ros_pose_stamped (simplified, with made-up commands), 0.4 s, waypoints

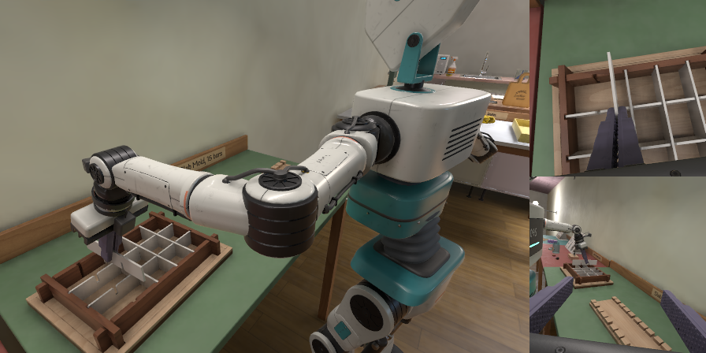R 325 -237 325, 23 97 -7, 97 -23 3, 128. L 318 691 106, 39 15 -91, 37 -93 1, 3. Base. Camera -266 721 538, 70 -56 -44, -61 -79 2
right_pose: {position: {x: 0.3246, y: -0.2367, z: 0.3250}, orientation: {x: -0.567, y: -0.462, z: -0.542, w: 0.414}}
right_gripper: {position: 0.1280}
left_pose: {position: {x: 0.3177, y: 0.6910, z: 0.1064}, orientation: {x: -0.959, y: -0.187, z: -0.209, w: 0.037}}
left_gripper: {position: 0.0028}
base: {forward: 0.0000, left: 0.0000, turn_left: 0.000}

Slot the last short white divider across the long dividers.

right_pose: {position: {x: 0.3248, y: -0.2367, z: 0.3248}, orientation: {x: -0.567, y: -0.462, z: -0.542, w: 0.414}}
left_pose: {position: {x: 0.2967, y: 0.7183, z: 0.0975}, orientation: {x: -0.959, y: -0.187, z: -0.208, w: 0.040}}
left_gripper: {position: 0.0000}
